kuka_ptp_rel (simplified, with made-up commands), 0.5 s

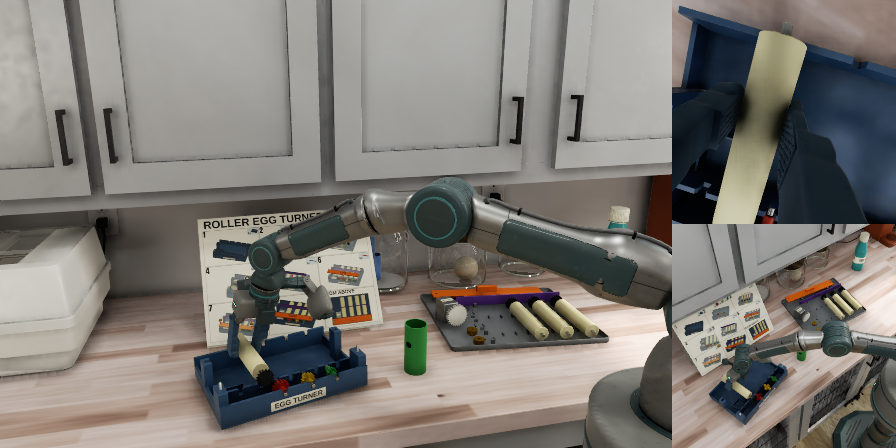R joints -31 69 45 -1 49 -143, 737 428 69, 25 14 -96, -6 -99 -16, 34. Torso joints 416. Base. Camera -284 816 648, 83 -50 -26, -52 -85 -2

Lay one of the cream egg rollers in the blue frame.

PTP_REL {A1 -0.05, A2 1.68, A3 -0.78, A4 -0.27, A5 -0.83, A6 0.71}
GRIP(0.4)
